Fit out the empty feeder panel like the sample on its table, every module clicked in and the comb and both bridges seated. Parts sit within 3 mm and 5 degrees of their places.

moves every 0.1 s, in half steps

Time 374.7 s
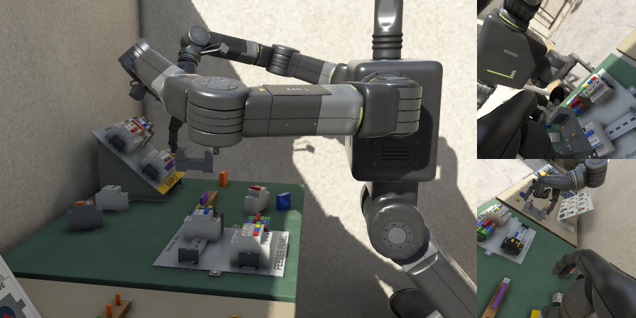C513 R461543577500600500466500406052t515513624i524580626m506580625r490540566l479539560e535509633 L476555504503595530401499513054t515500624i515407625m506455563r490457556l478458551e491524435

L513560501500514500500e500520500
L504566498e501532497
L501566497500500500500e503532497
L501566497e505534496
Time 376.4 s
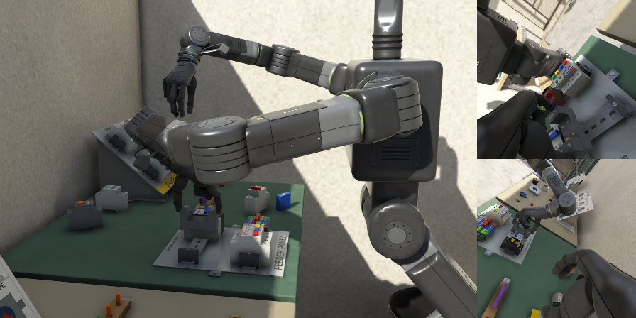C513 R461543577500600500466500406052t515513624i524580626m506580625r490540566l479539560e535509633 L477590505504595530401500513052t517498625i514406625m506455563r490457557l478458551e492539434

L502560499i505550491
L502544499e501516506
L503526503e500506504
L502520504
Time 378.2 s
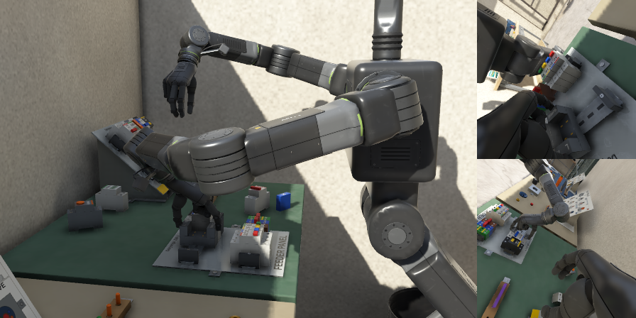C513 R461543578500600500466500406052t515513624i524580626m506580625r490540566l479539560e535509633 L476600505504595531401500515053t513498624i515405625m506455563r490457556l478459551e493544436

Lt502475499i501528500
Lt502476499i501527500
Li502526500
L501498497t501488500i501513501
L501500497t501500500i500501500
L501502497t500501500i500499500
Lt500501500i500499500
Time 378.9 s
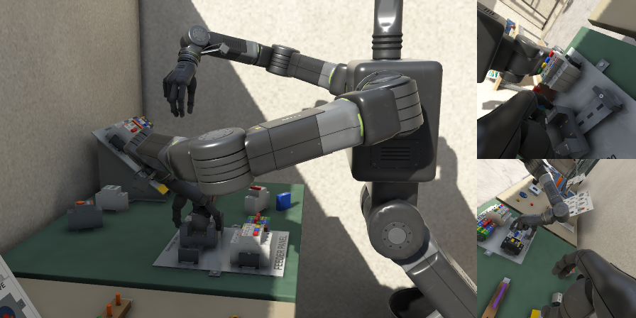C513 R461542577500600500466500406052t515513624i524580626m506580625r490540566l479539560e535509633 L476600505504595531401500514056t512500624i514403624m506455563r490457556l478459551e493544436

L501500497t500502500i500499500
Lt500502500i500498500
L502482499t501506500i500495500m500501504r500501504l500501501
L502452499t502505500i501497501m500502507l501502505e496476495
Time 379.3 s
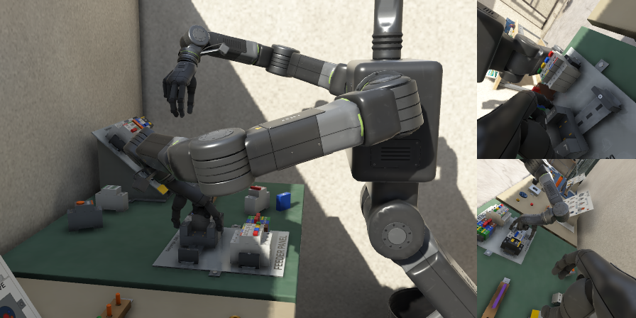C513 R461543577500600500466500406052t515513624i524580626m506580625r490540566l479539560e535509633 L476599505504595531401499514061t512503624i514399624m506455563r490457557l478459551e493544435

L514432513500496500500i501500501m500502507r500502507l500501504e494466496
L533430538496486502500t502501500m500500506l500501503
L558448565492476501500m500500505r500499503l500500502
L576468587488468498500i500501500r500500502
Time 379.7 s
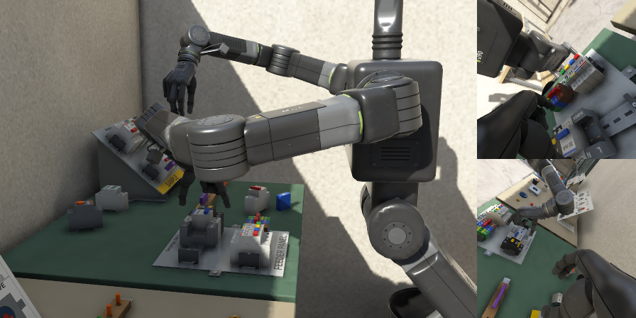C513 R461542577500600500466500406052t515513624i524580626m506580625r490540566l479539560e535509633 L482587512500596528400498505063t515506624i515400625m506457572r490459563l478461556e492538436

L589486601486462497500m500500502r500500502l501500502e485496547
L590496605486460497500r500501502e485494556
L590500605488460497500l501500502e486496565
L590500605488460497500e488498575
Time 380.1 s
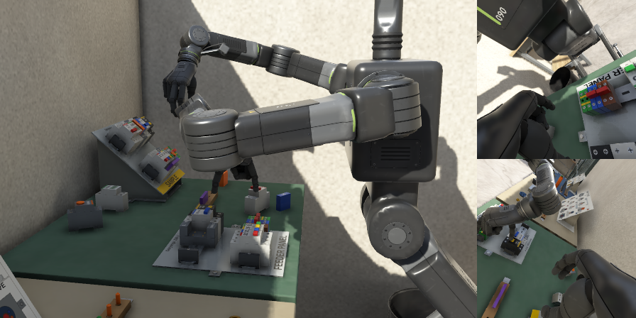C513 R461543577500600500466500406052t515513624i524580626m506580625r490540566l479539560e535509633 L500585534495598517403499477063t515506624i515400625m506457574r490459566l479461558e489537448

L588502604489460494500e491498582
L588502606489460494500e495494591
L588502606489460494500e500490598
L588502604491460493500e506488602
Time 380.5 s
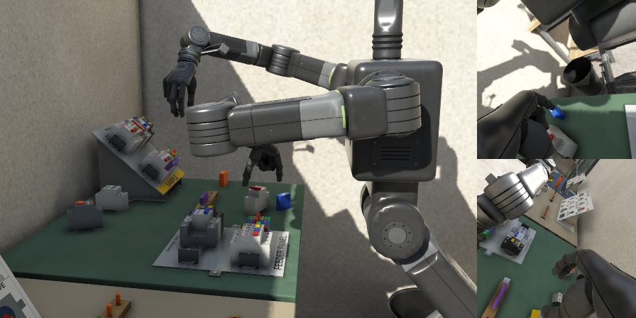C513 R461543577500600500466500406052t515513624i524580626m506580625r490540566l479539560e535509633 L518586555496600506413499450063t515506624i515400625m506457574r490460566l479460559e488535467

L578510593492464492500e512496590
L564522575495472493500e517508575
L540536548497480497500e518538549
L521550524499490498500e518570523
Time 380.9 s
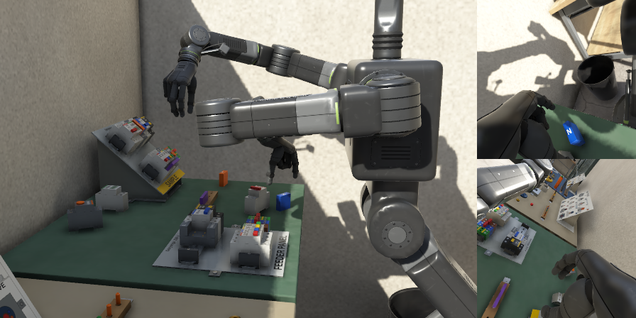C513 R462542578500600500466499406052t515513624i524580626m506580625r490540566l479539560e535508632 L532590571500600500425500434063t515506624i515400625m506457574r490460566l479460559e491537483

L507544506e515568505
L502522499e509536501
L499504498
hold
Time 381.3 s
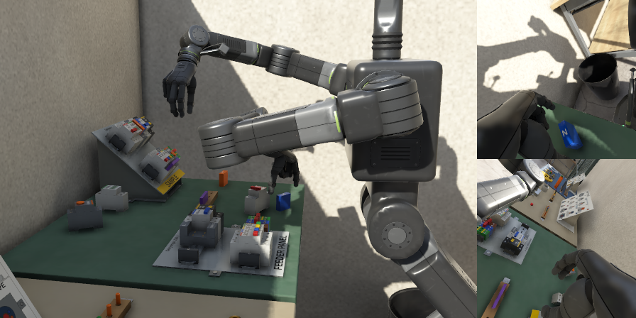C513 R461543577500600500466500406052t515513624i524580626m506580625r490540566l479539560e535509632 L533596572500600500426500433063t515506624i515400625m506457574r490460566l479460559e493546483

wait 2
L501498497
hold
L502500495
hold
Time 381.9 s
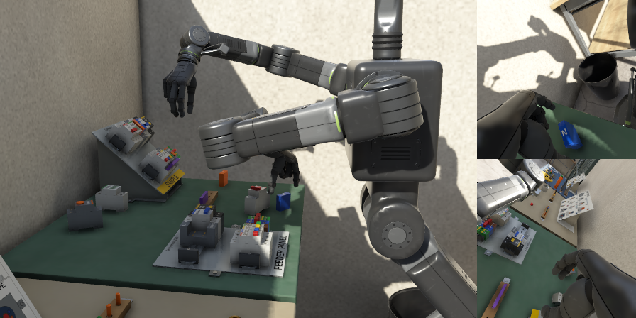C513 R461543577500600500466500406052t515513624i524580626m506580625r490540566l479539560e535509632 L533596572500600500426500433063t515506624i515400625m506457574r490460566l479460559e493546483

hold
hold
L499508498500496500500t500494500i500506500
L498518496498492501500
L498522496t500494500i500505500
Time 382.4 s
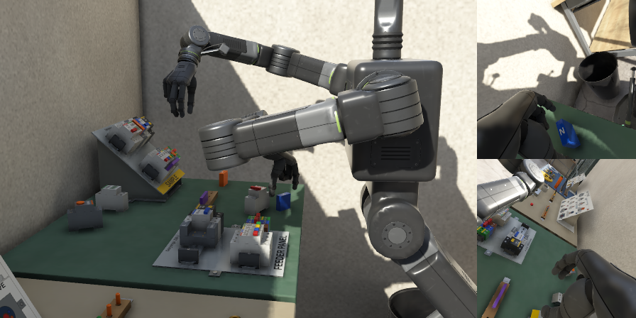C513 R461543577500600500466500406052t515513624i524580626m506580625r490540566l479539560e535509632 L532599572500600500428500431056t515502624i515406625m506457574r490460566l479460559e493547483

L501518497t500494500i500505500
L502514499t500494500i500505500
L502508499t500494500i500505500e506518499
Lt500494500i500505500
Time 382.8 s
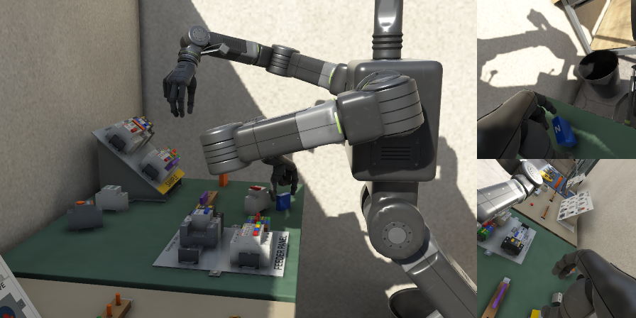C513 R461543577500600500466500406052t515513624i524580626m506580625r490540566l479539560e535509633 L532602572500600500428500430046t515495624i515411625m506457574r490460566l479460559e494550483

Lt500495500i500505500
Lt500495500i500505500
Lt500495500i500505500
Lt500496500i500505500
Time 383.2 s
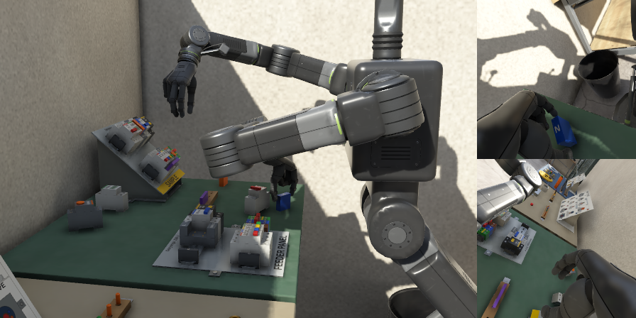C513 R461543577500600500466500406052t515513624i524580626m506580625r490540566l479539560e535509633 L532602572500600500428500430037t515489624i515418625m506457574r490460566l479460559e494551482

L501498497t500497500i500505500
Lt500497500i500505500
Lt500497500i500505500
Lt500496500i500505500
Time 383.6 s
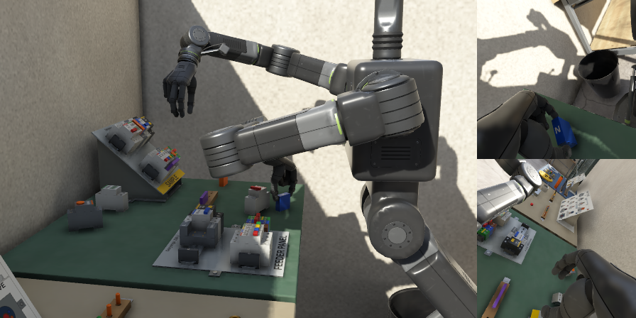C513 R461543577500600500466500406052t515513624i524580626m506580625r490540566l479539560e535509633 L532602572500600500428500430030t515485624i515424625m506457574r490460566l479460559e494551482

Lt500496500i500505500
Lt500496500i500502500
Li500504500
Lt501492499i501509498m500500497r500500498l500500498
Lt501488498i501513497r500500497
Lm500500497l501500497
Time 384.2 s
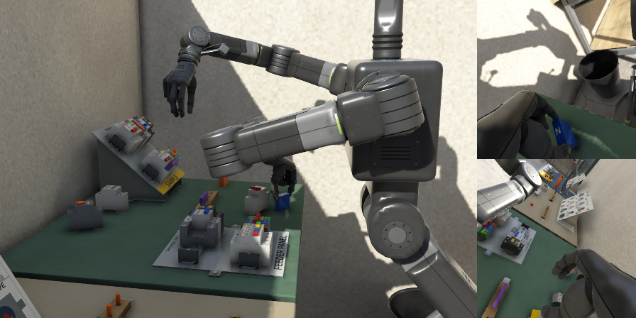C513 R461543577500600500466500406052t515513624i524580626m506580625r490540566l479539560e535509633 L532602572500600499428500430026t515483624i515427625m506457572r490460564l479460557e494551482

Lt500486498i501513498m500500497r500500497
Lt501486498m500500497r500500497l501499498
L501492497m500500497l500500498
L501468497m500500497r500500497l500500498e500500500
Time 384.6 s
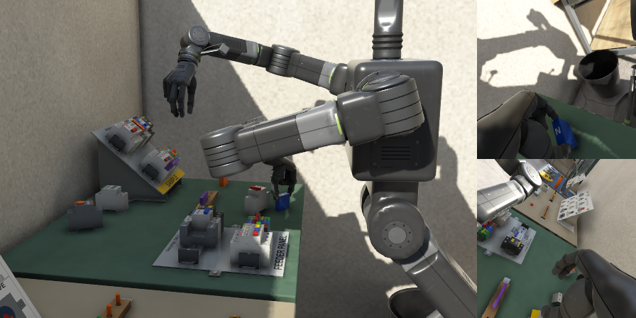C513 R461543577500600500466500406052t515513624i524580626m506580625r490540566l479539560e535509633 L532602572500600499428499430025t515482624i515427626m506457568r490460561l479460555e494550482

L498440494500496500500
L487428479500482500500m500500497r500499497l500499498
L471428462499466503500
L458444446499450503500
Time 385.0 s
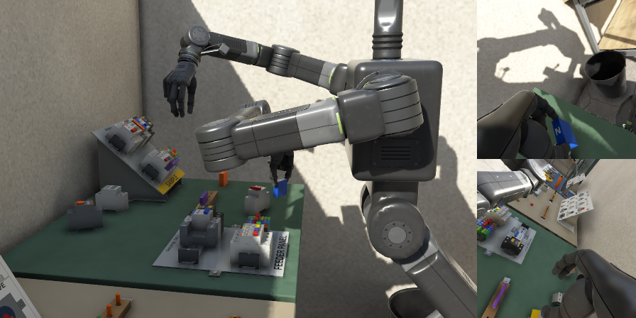C513 R461543578500600499466499406052t515513624i524580626m506580625r490540566l479539560e535509633 L529589568499600499438499422025t515482624i515427626m506457565r490459558l479459552e491545477

L450460439498440501500t500487498m500499498r500499498l500499499
L447472436496438500500
L447474436496438500500
L447476436496438502500r499499499l500500499
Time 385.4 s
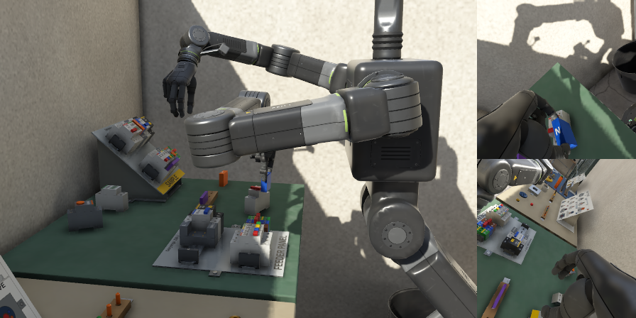C513 R461543577500600500466500406052t515513624i524580626m506580625r490540566l479539560e535509633 L518582555499600497477497403026t515482624i515427626m506456563r490458556l478458551e488539459

L447480436496436502500
L447480436496436500500
L446482434496436500500e507480439
L446482434496436500500e508476447
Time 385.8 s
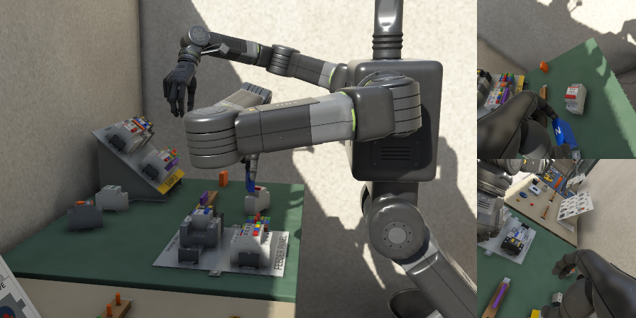C513 R461543577500600500466500406052t515513624i524580626m506580625r490540566l479539560e535509633 L506578542501600495523495403026t514482624i515427626m506456563r490458556l478458551e489535445

L447484436496438500500
L447482436497438497500
L447484436497438497500
L444484435497436499500
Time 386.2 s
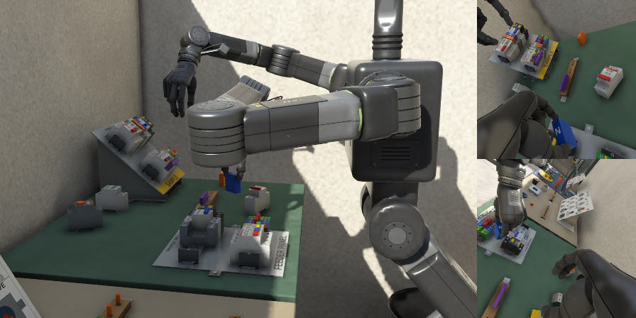C513 R461543577500600500466500406052t515513624i524580626m506580625r490540566l479539560e535509633 L494575528506600494564492424026t514482624i515427626m506456563r490458556l478458551e491532435

L447486436497436499500
L446490434497438497500
L447496436497438497500e511488474
L451508440497442497500
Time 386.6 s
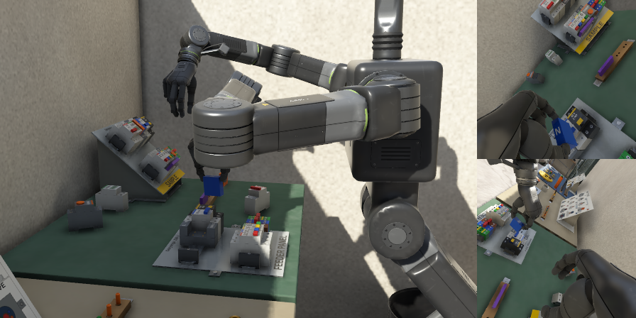C513 R461543577500600500466500406052t515513624i524580626m506580625r490540566l479539560e535509633 L482573515510599496591489460026t514482624i515427626m506456563r490458556l478458551e494531428

L458520448499452498500
L474538465499468498500
L489544483498486501500
L498532494498496501500
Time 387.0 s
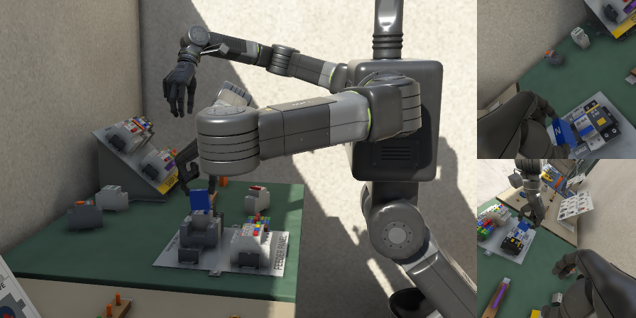C513 R461543577500600500466500406052t515513624i524580626m506580625r490540566l479539560e535509633 L476580507512599498598488484026t514482624i515427626m506456563r490458556l478458551e496534425

hold
hold
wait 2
L503498501
hold
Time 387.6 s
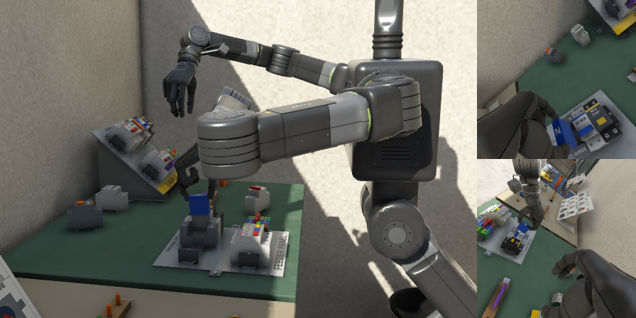C513 R461543577500600500466500406052t515513624i524580626m506580625r490540566l479539560e535509633 L476582507512599498598488484026t514482624i515427626m506456563r490458556l478458551e496535425

L503498501
hold
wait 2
L498500501501498502500t502477495i503523494m500500501r500500501l501500501
L496504502501496502500t503464489i505535487
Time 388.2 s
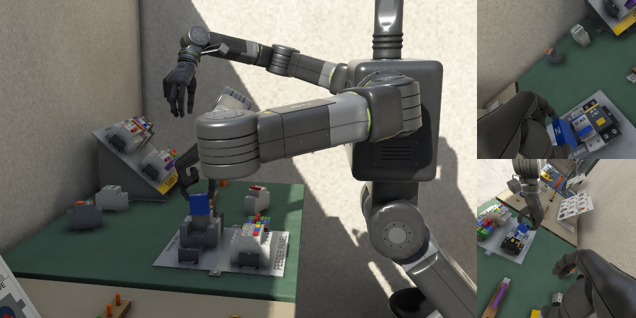C513 R461543577500600500466500406052t515513624i524580626m506580625r490540566l479539560e535509633 L476582508511599498598488485026t514482624i515428626m506456563r490458556l478458551e496535425

L498516501t504461486i506537484
L500524500t504459485i503539483m500499500
L503528501t508459485r500499499
L503530501t511458486i503535486m500500499l500500499
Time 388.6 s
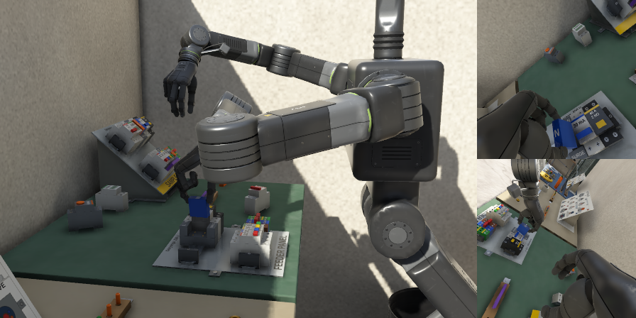C513 R462542577500600500466500406052t515513624i524580626m506580625r490540566l479539560e535509633 L475584508510599499599490486026t509484624i518432624m506455564r490457557l478458552e496537426

L499528503t510456485i503534485m500500499
L495526504499500498500
L502528504501500506500
L508530503502500514500i505529488e503516497
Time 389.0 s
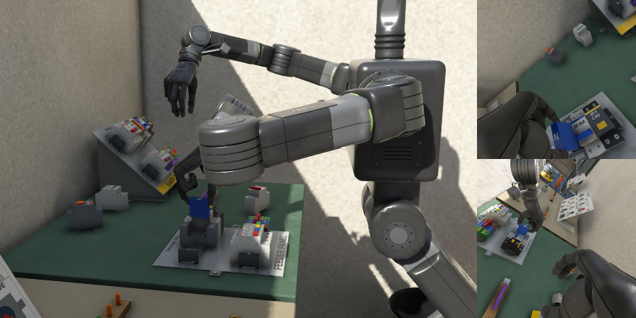C513 R462542577500600500467500406052t515513624i524580626m506580625r490540566l479539560e535509632 L475585508507600499599493487028t508488624i516436623m506455563r490457556l478458551e496538426

L514532503502500514500e502514499
L514526503502500510500
L512530503502502506500i504532486
L510536504
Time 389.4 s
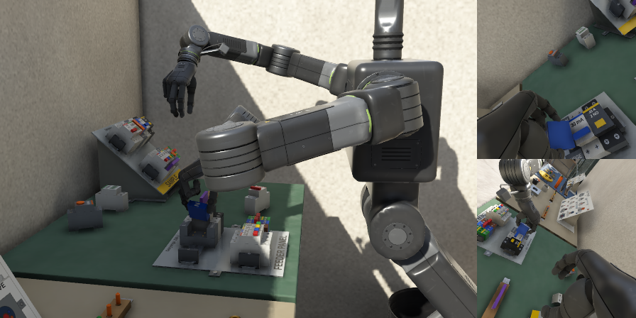C513 R461543577500600500466500406052t515513624i524580626m506580625r490540566l479539560e535509632 L475590508498600501599502487026t503485623i517433624m506455563r490457556l478458551e497540425

L509540505499498498500
L508538508499494498500t514456487
L504522509
Lt510458487i506536484
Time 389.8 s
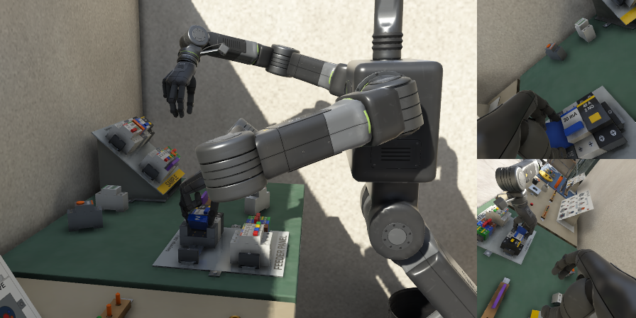C513 R461543577500600500466500406052t515513624i524580626m506580625r490540566l479539560e535509632 L476596507499600500599501490026t506484623i515432625m506455563r490457556l478458551e497543426

hold
hold
L506502508502502499500
L505500507t509465491i504529488
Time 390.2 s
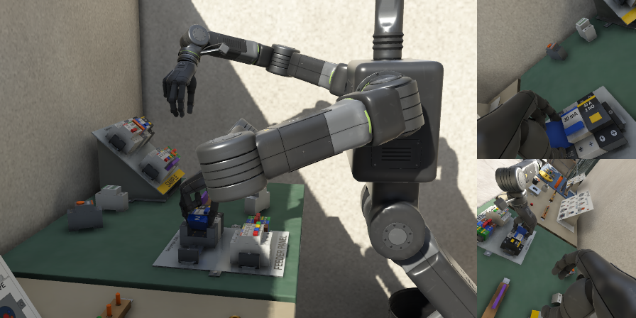C513 R461542577500600500466500406052t515513624i524580626m506580625r490540566l479539560e535509633 L476596507498600500600502491026t506484623i516432625m506455563r490457556l478458551e497544426

L503496503502500499500t508470494i503524492
L503494501t507474495i501521493
Lt507478496i499518494
Lt506479497i500517495
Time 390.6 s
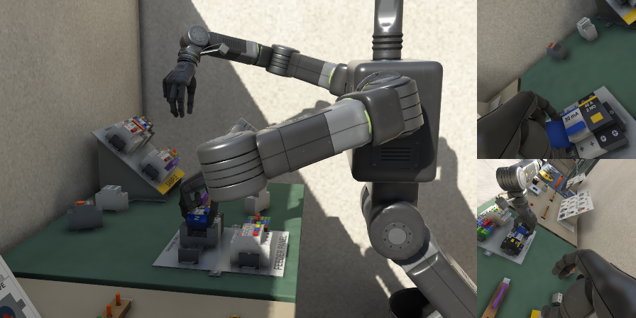C513 R461543577500600500466500406052t515513624i524580626m506580625r490540566l479539560e535509633 L476596507499600500600501491026t506484623i517431625m506455563r490457556l478458551e497543425

Lt506481498i501516496
Lt505482498i501515496
Lt505483498i502514496
L503490501t504484498
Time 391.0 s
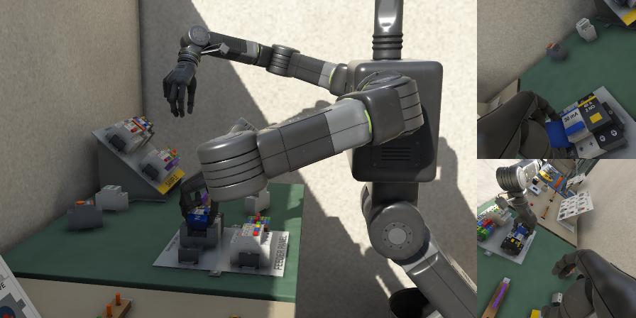C513 R461543577500600500466500406052t515513624i524580626m506580625r490540566l479539560e535509633 L476596507499600500600501491027t506484624i516430625m506455563r490457556l478458551e497543425

L502484499
L502480499t502484498i501514497
L502478499t502485498
L502478499500498500500
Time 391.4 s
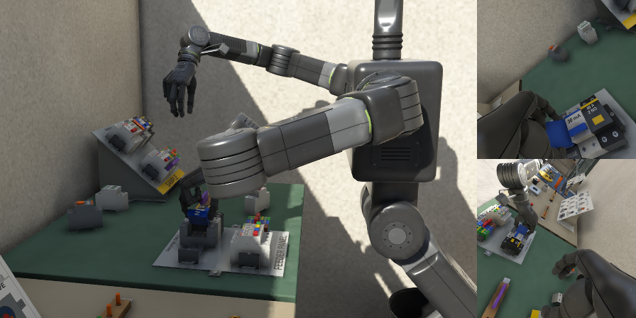C513 R461543577500600500466500406052t515513624i524580626m506580625r490540566l479539560e535509633 L476592507499600501600501491027t506484624i516430625m506455563r490457556l478458551e497542425

L502482499
L503488501
hold
hold
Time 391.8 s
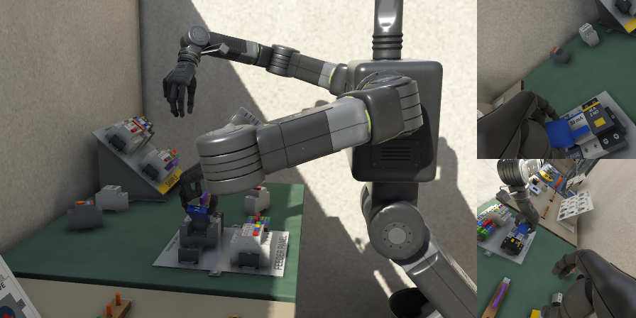C513 R461543577500600500466500406052t515513624i524580626m506580625r490540566l479539560e535509633 L476590507499600500600501492026t505484624i516430625m506455563r490457556l478458551e497541425

hold
L500496500489500500500
L501496502478500499500
L501494506471500499500i502514497e473480555
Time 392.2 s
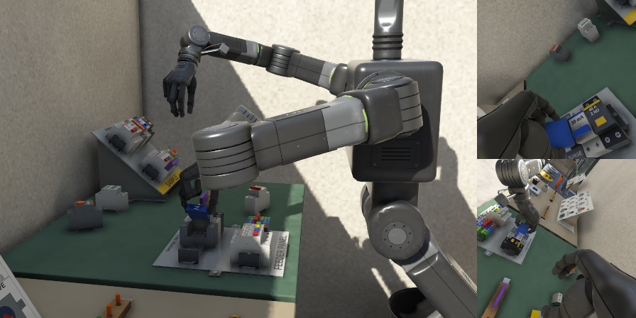C513 R461543577500600500466500406052t515513624i524580626m506580625r490540566l479539560e535509633 L476590507500600490600500492026t505484624i516430625m506455563r490457556l478458551e495540429

L501494506469498498500
L501494506467498499500
L500494504466498497500e477470564
L500494504466498497500e479456563
